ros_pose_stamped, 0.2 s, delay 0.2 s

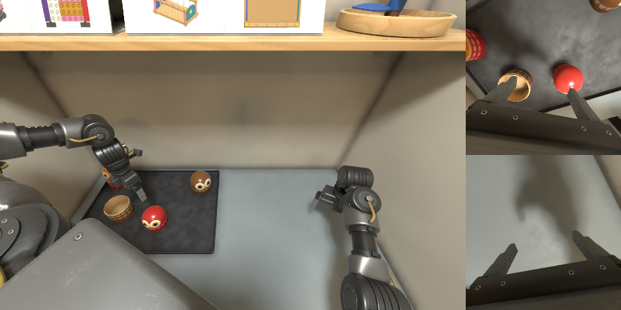R 612 -116 102, 0 0 -100, 0 -100 0, 110. L 309 581 152, 1 1 -100, -11 -99 -1, 101. Base. Head 29 43. Camera 123 40 737, 64 35 -68, 48 -88 0
right_pose: {position: {x: 0.6122, y: -0.1165, z: 0.1021}, orientation: {x: 1.000, y: 0.000, z: 0.000, w: 0.000}}
right_gripper: {position: 0.1100}
left_pose: {position: {x: 0.3094, y: 0.5808, z: 0.1516}, orientation: {x: -0.999, y: 0.054, z: -0.003, w: 0.006}}
left_gripper: {position: 0.1010}
base: {forward: 0.0000, left: 0.0000, turn_left: 0.000}
head: {pan: 0.498, tilt: 0.750}

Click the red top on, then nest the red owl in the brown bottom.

left_pose: {position: {x: 0.2928, y: 0.5053, z: 0.1118}, orientation: {x: -0.999, y: 0.052, z: -0.001, w: -0.001}}
